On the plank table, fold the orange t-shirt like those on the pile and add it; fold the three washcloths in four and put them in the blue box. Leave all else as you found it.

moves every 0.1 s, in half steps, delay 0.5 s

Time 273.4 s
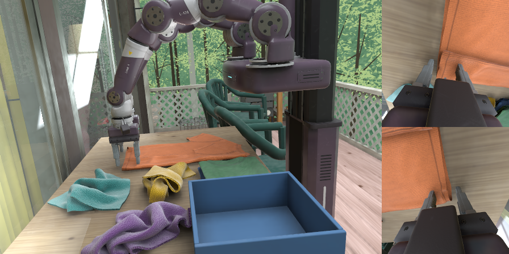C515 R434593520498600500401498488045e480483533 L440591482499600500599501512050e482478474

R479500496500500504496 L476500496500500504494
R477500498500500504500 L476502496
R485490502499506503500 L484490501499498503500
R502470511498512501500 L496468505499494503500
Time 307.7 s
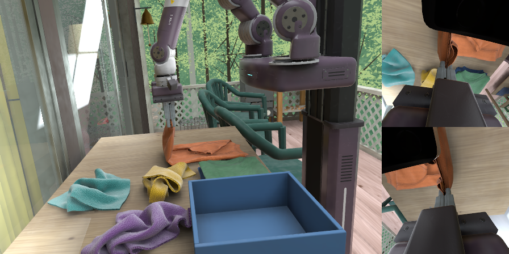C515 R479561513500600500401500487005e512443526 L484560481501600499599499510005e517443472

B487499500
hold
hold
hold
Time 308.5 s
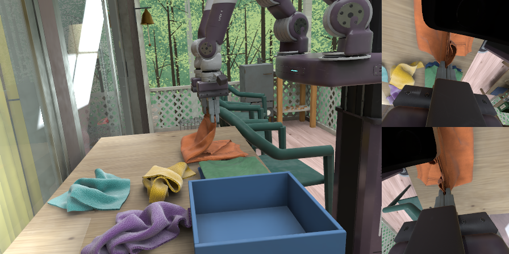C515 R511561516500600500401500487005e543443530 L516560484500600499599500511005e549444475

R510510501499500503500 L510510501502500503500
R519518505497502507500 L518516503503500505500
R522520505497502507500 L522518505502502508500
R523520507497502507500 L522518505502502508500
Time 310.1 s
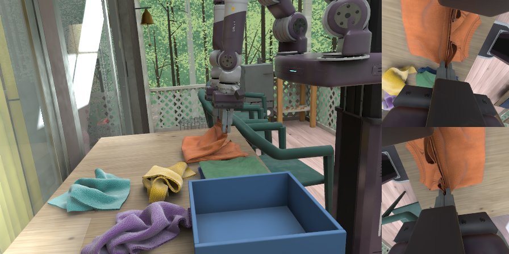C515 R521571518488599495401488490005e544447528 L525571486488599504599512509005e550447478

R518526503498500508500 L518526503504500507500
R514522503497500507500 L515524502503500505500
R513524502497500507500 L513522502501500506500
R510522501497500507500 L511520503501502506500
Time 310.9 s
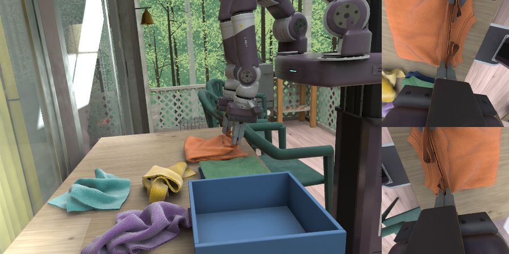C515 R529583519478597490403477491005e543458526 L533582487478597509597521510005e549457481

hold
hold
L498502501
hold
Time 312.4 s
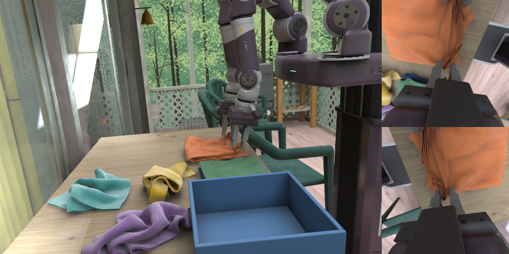C515 R530585519480597490403479491034e542460525 L535584488481598508598518509034e548459482

R517512501507500484500 L517512501493500485500
R520508502504500488500 L520508502496500490500
R523504502 L523504502498500497500
R527502502502500499500 L526502500498500497500
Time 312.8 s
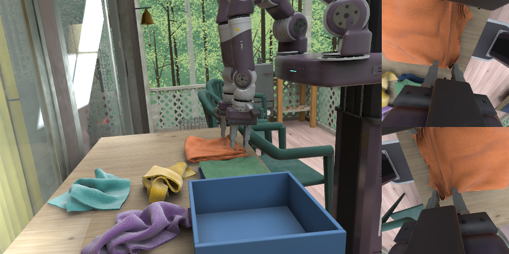C515 R532586520488599494401488489035e541459525 L536585488489599505599510509035e547459483

R527502502502500499500 L526502500
R525504503502500496500 L524504501499500498500
R523500502 L521500504499500498500
R512480500 L510482501
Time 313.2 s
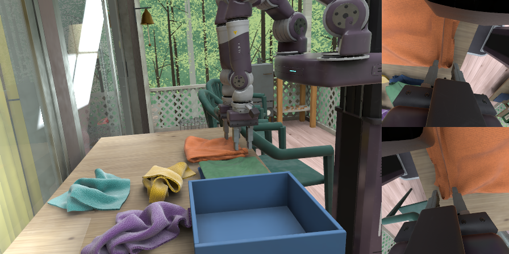C515 R535588520498600498401498489035e541461523 L540587488498600501600502509035e547461485

R500460500 L500462500
R494450499 L494454499
R490452499499500498497 L488456500500500500496
R465464496e497466514 L464468499e506478491
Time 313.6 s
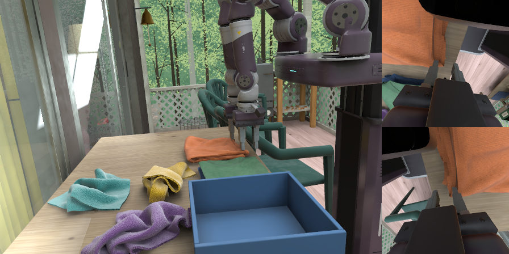C515 R541588520499600500401499489035e542461521 L545587488499600500600501509035e548461487

R439478496500500500495e487484517 L437480494499500498500
R426484494 L422484492499500498497
R425484492500502500497 L421484494500500500495
R428482493 L424484495
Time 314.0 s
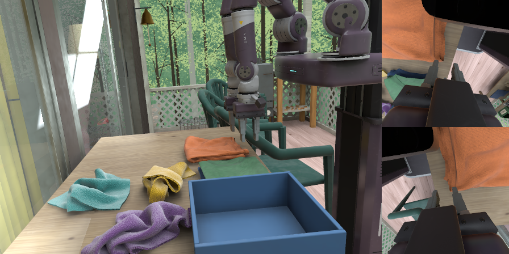C515 R541579520499600500401499489035e545454523 L544579488499600500600501508035e551454486

R429482495 L424484495500500500497
R426482494500500500500 L423484493
R426484494500502500495 L423484493498500501497
R428484493 L424484495
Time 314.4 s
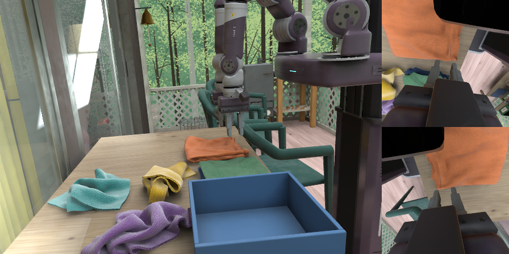C515 R527574519500600500401500489025e544449526 L531574487500600500600500509026e550450481

R428486493 L426486494
R437498494 L437500494
R447512495500500500496 L450514495501500502496
R452520494 L456520497
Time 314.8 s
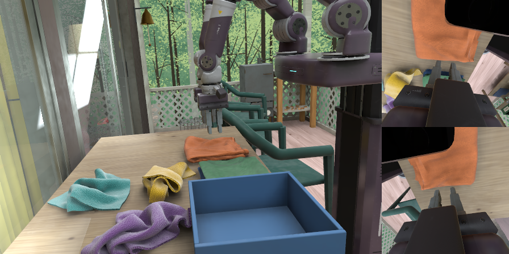C515 R511570518500600500400500490020e540449529 L514570486501600500600499508020e545451477

R453522496 L456522497
R453522496499500503500 L453522496
R452522494499500503496 L453522496499500503496
R452520494 L456522497
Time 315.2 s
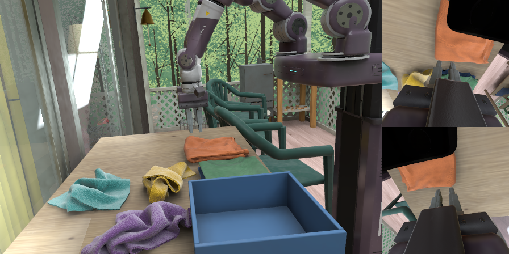C515 R496568517500600500400500491016e536453530 L499568485501600500600499508016e540455475

R456518497 L460520496
R473512498 L476512499
hold
hold
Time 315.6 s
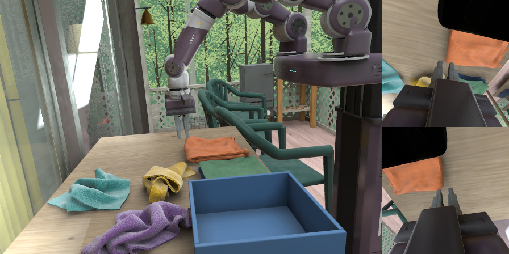C515 R485573516501600500400501491012e530462531 L488572484501600500600499508012e535464474

hold
hold
hold
R504516500 L503514501
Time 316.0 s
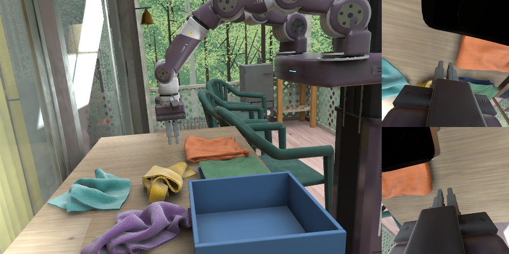C515 R477576515500600500400500491012e527471531 L481576484500600500600500508012e532472474

R507530500 L504528500
R509536499500502500500 L506534499502500499500
R509534499 L506532499
R509534499 L507532500500500500500
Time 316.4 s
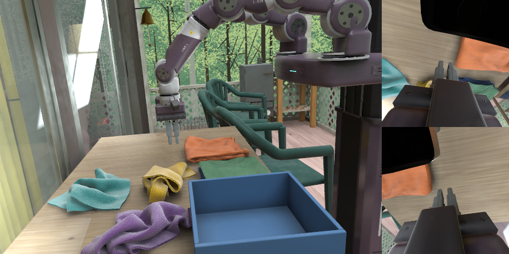C515 R478576515500600500400500491012e527471531 L481576484500600500600500508012e532472474

R507534500 L507532500
R507534500 L507534500
R507534500500502500500 L507534500
R509534499 L507532500
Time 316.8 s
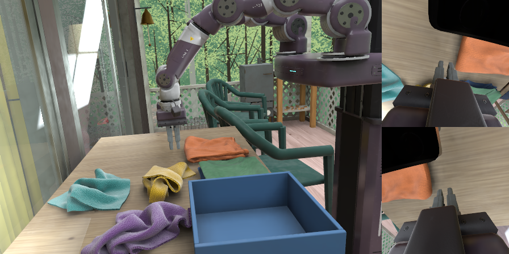C515 R479582515500600500400500492012e526475530 L482581483500600500600500508012e531476474

R509530499 L507528500
R515520502 L513518502
R521506504 L520506502
R525500503 L524500501
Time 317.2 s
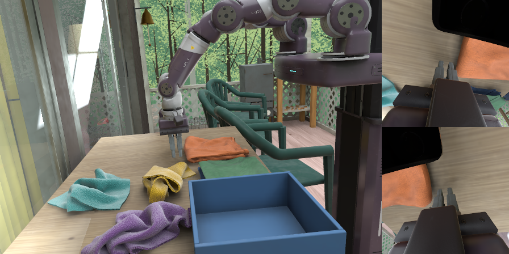C515 R480589515500600500400500492012e526480530 L483588483501600500600499508012e531481474

R526500500 L524500501500502500500
R523500500 L524500501
R524502501 L524502501
R525500503 L524500501
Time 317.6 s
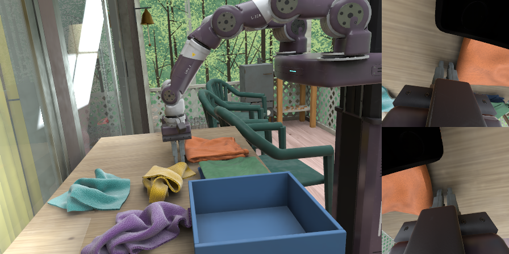C515 R483594515500600500400500493012e526484529 L485593484500600500600500508012e531485474

R525500503 L524500501
R524500501 L523500502
R524502501 L524502501
R524502501 L523500502
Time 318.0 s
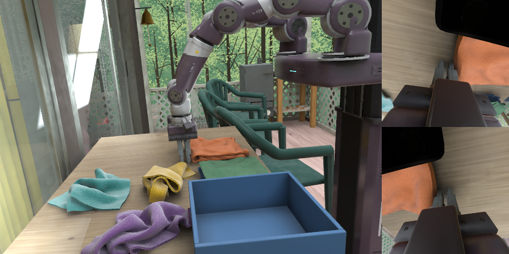C515 R487594515500600500400500493012e527481529 L490593484500600500600500507012e532482475

R523500502 L524500501
R525500503 L524500501
R524502501 L524500501
R524502501 L524502501
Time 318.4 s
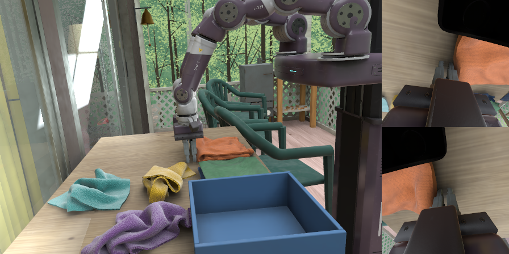C515 R493594516500600500400500493012e528478528 L495593484500600500600500507012e533479475

R525502503 L523502502
R523500502 L523500502
R524500501 L524500501
R524502501 L526502500
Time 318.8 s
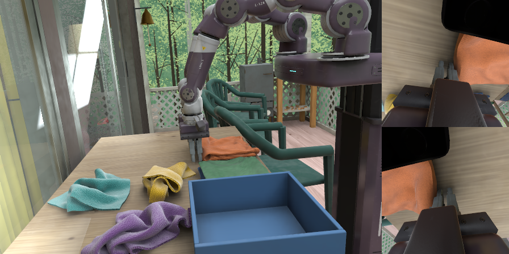C515 R498594516500600500400500493012e529476528 L500593485500600500600500507012e534477476

R524500501 L523500502
R524500501 L524500501
R523498502500500500503 L523498502500500500503
R512484500 L511484503
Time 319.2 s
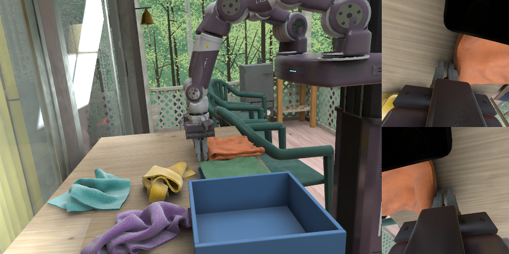C515 R502594517500600500400500493012e530474527 L504593485500600500600500507012e535475477

R502470499 L500470500
R496462500 L494464499
R496460500500500500505 L494462499500500500505
R496460500 L496462500
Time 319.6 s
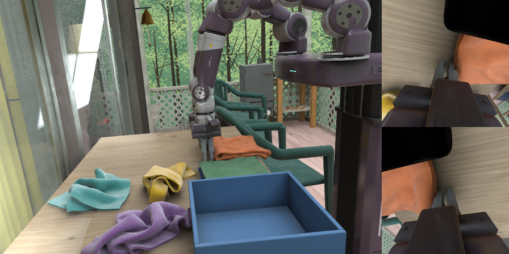C515 R507594517500600500400500493012e531472527 L509593485500600500600500507013e536473478

R497460499502500499507 L497462499500500500508
R511462503 L513464502
R530464503500500500508 L530464503499500498507
R537464503 L539464502
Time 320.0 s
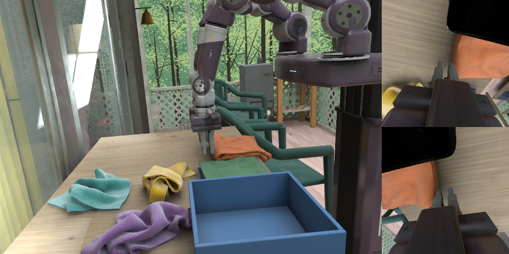C515 R507587517500600499400500492020e533466527 L509586485500600500600500507020e538468477

R540464504500500500507 L539464502500500500507
R538466505 L539464502
R537466503502500499508 L537464503502500499508
R538464505 L540464504
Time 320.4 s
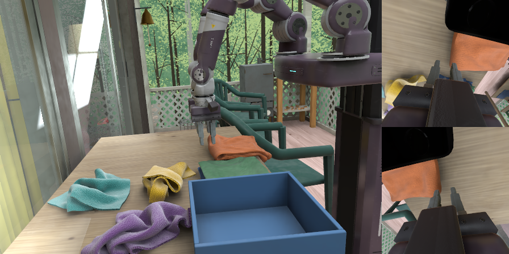C515 R508578517500600500400500493035e535459528 L510578485500600500600500507035e540460477

R535468504 L537468503499500498500
R523482502 L523482502
hold
hold
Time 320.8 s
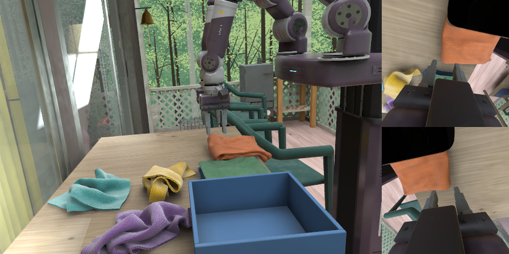C515 R516570518499600500400499493050e541450529 L518570486500600500600500507050e546451477

R500502500
R498502501500500500487 L497502499500500500487
R480516498 L480516498
R459532495497500499487 L463532497500500500487
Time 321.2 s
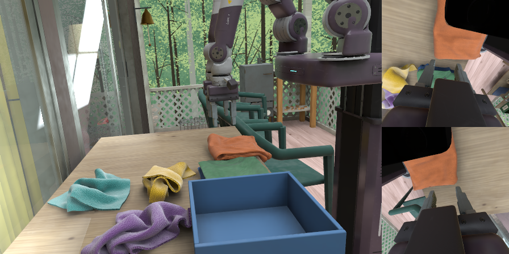C515 R522564518499600500400499493050e546443529 L524564486500600500600500508050e551444477

R449538494 L453540496
R445538494500502500487 L450540495500500500488
R447538495 L450540495
R453538496 L456540497499500503500
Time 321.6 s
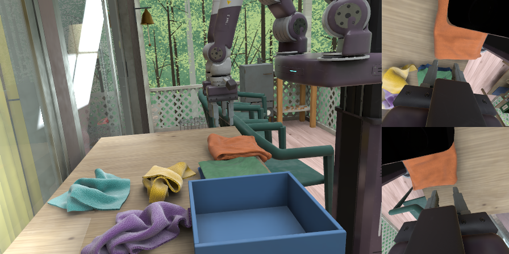C515 R521565518500600500400500493037e546443529 L523565486500600500600500507037e551444477

R470538497 L473540498
R490540499 L490538499
R499540498 L500538500
R502538499 L502536499
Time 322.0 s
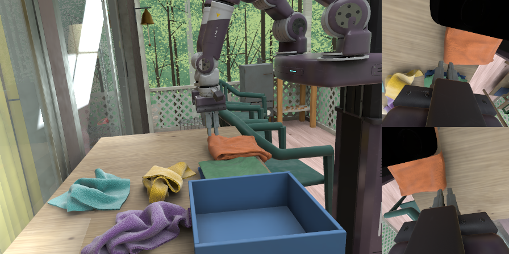C515 R510573517501600500400501493011e539452529 L513573485501600500600499507012e544453477

R500540500 L500538500
R501542502 L500538500
R500540500 L500538500
R503536501 L503536501
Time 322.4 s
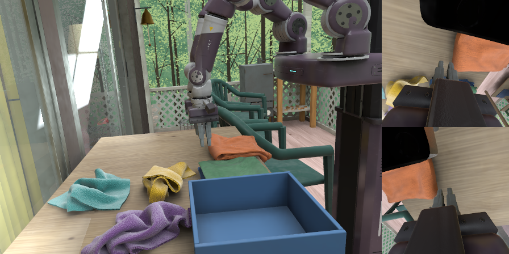C515 R504582517501600500400501493011e534461528 L507581485501600500600499507012e539462477

R509522499 L506522501
R514508501 L510506501
R520500502 L514500501
R520500502 L515500502
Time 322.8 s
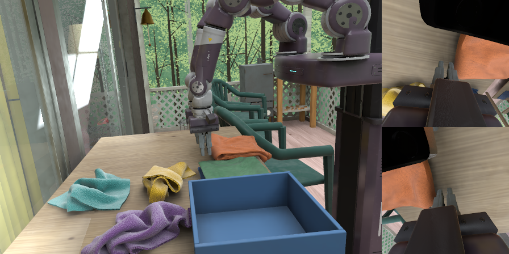C515 R504590517501600500400501493011e532469527 L507589485501600500600499507012e537469477

R520500502 L515502502
R520502502 L514502501
R520500502 L514500501
R519500500 L514500501
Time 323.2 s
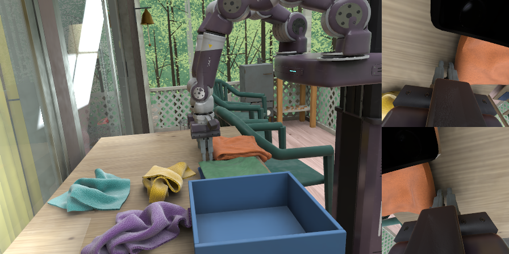C515 R506594517500600500400500493011e531473527 L508593485500600500600500507012e536473478

R520502502 L514500501
R520498502500500500503 L513498502500500500503
R510482501 L507484500
R499468498500500500503 L500470500
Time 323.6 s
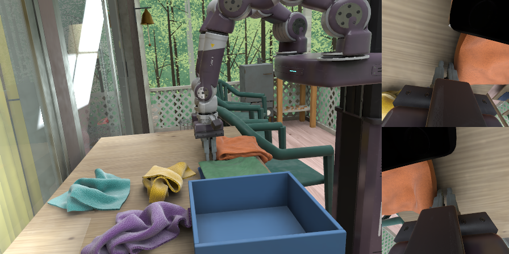C515 R510594517500600500400500493011e532471526 L511593485500600500600500508012e537472478

R494462499 L494462499
R496462500 L494464499500500500505
R493460500 L496464500
R493458500500500500512 L496462500500500500510
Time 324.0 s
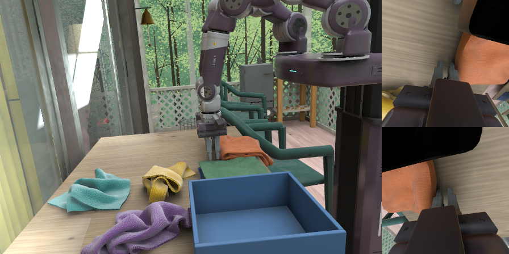C515 R514593517500600500400500493014e533470526 L514593486500600500600500507015e538471479

R492456502498500504500 L494458499500500504500
R490454504496500509511 L494454499502500508510
R489454505497500511500 L494452499504500510500
R489454505496500509509 L493452500503500512510
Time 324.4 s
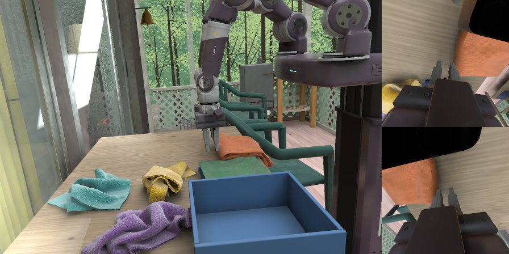C515 R512585517500600500400500493017e535463527 L512584485500600500600500507020e539465478

R489454505496500509500 L494454499503500512500
R489456505497500511500 L494456499504500510500
R492474502 L497472499
R498492501
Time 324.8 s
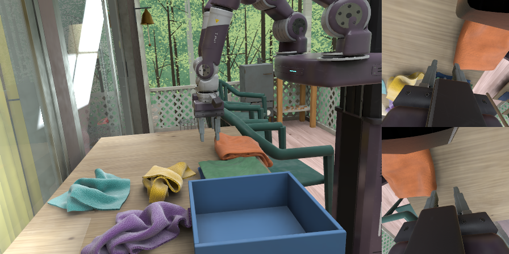C515 R510575518495600498400495493040e538454529 L511575485496600501600504507040e542457477

hold
hold
hold
B494500500
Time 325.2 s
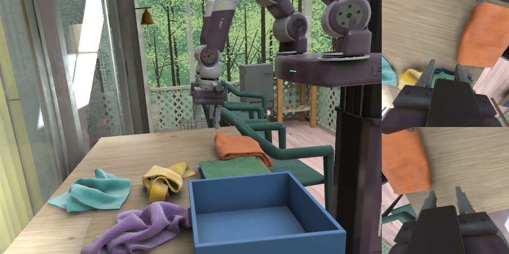C515 R507565519488599495401487494049e543446532 L509564485488599504599512508050e548447475

B483499500
B470498500
L508498502499500503500 B459497500
B451497500
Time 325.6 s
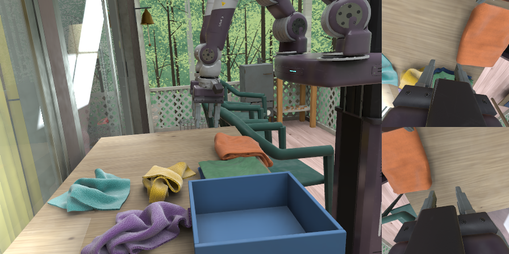C515 R507564519488599496401488494049e543445532 L509564485488599504599512508050e548446474

B443497499
B438496499
B436496500
B436496500
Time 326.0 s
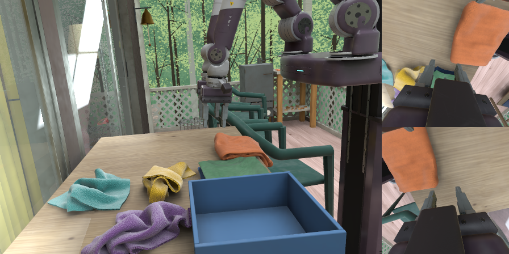C515 R516565520488599496401488494049e550445533 L518564486488599504599512508050e555446475

B438496499
B443496499
B452497500
B460498500
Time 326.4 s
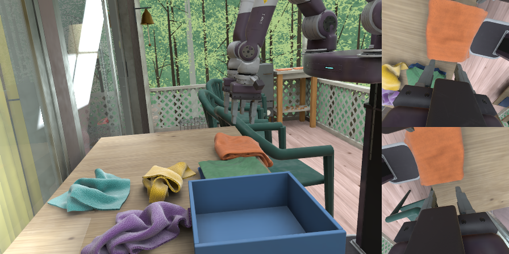C515 R541564523488599496401488494049e574445536 L543564490487599504599512508050e579446479

B471499500
B483499500
hold
hold
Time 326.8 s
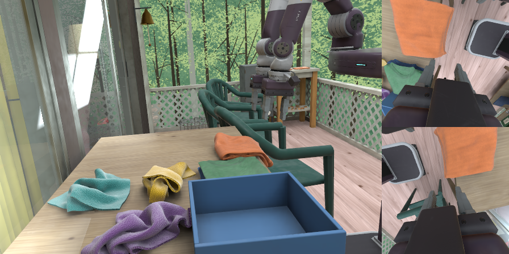C515 R567564527488599496401487494049e600445540 L569564493487599504599513507050e605446482

hold
hold
hold
R501506497496500512505 L501506497503500512505
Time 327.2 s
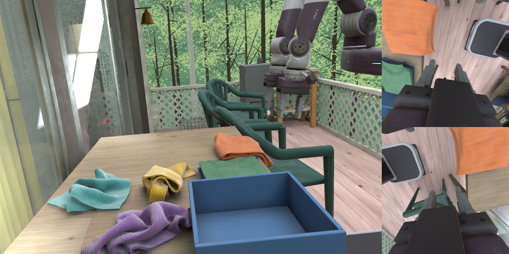C515 R578564528488599496401487494049e613445541 L580564494487599504599513507050e618446484

R497512495492500521510 L499512494505500523510
R498512492491500527500 L499512491505500527500
R499512491489500528505e500506496 L499510491506500529505
R500512493489500528500e497510495 L499512491506500529500
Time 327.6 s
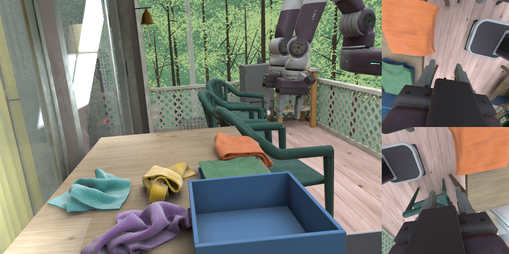C515 R577564528488599496401488494049e613445541 L579564494487599504599512507050e618447484

R499512494489498528506e494516494 L499512491506500529505
R499514494491498527500 L500512493505500527500
R498512492491500527503 L499512494505500527503
R495516496495498526500 L497518495501500528500
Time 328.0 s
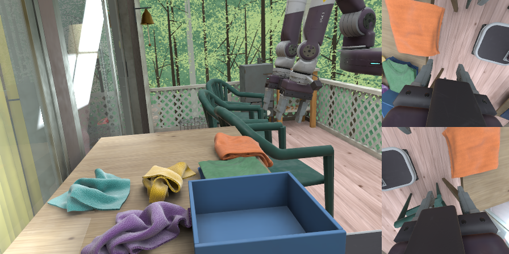C515 R576566527473596490404472495064e614446541 L579566493472596507596528508065e620447483

R493522500500498526503 L493522497497502525503
R491524501501498525500 L492524498493502523500
R491524501503498524503 L492524498491502524504
R491524501504498526500 L493526497492502526500
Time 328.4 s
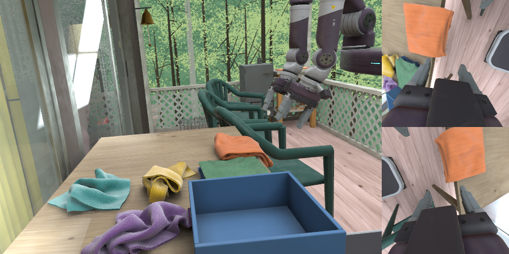C515 R576569525454587483412453497073e613449540 L578569492452587511588547510073e620450482

R493524500502498527504 L493526497494502525503
R493524500501498525500 L492524498494502525500
R491526501503498524503 L492524498494502525503
R490524499504498526500 L493524497493502523500
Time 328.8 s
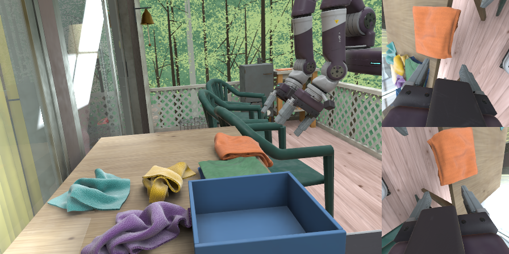C515 R574573525439577481422438496079e611458537 L576573491437577510578562507080e618459483

R490524499502498527503 L492524498491502524504
R493524500501498525500 L492524498492502526500
R493526500503498524500 L493526497494502525500
R493526500501500525500 L494528499496500524500
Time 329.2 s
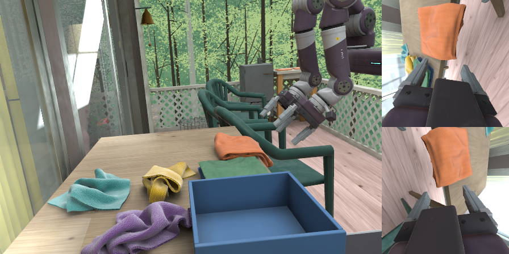C515 R572578525426565482435424494086e610470534 L574578490424564508565576503086e617471486

R494528499497504525500 L496530500499496524500
R496530500496506524500 L496530500501494525500
R496532500496506524503 L496530500501494525503
R496530500496506524500 L496530500500494523500
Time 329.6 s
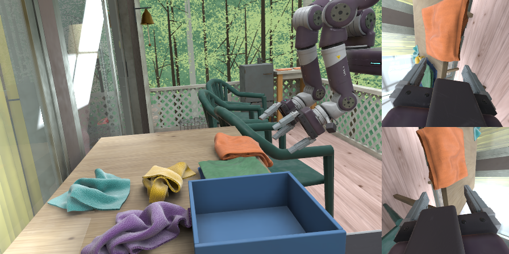C515 R570583525416550482450414491089e610484531 L572583490414550506550587498090e617484488

R494530499496506524504 L497532499500494523500
R494532499496506524500 L497532499500494523500
R497530499495506522500 L496530500500496523500
R499518498497504514500 L498518501501498513500
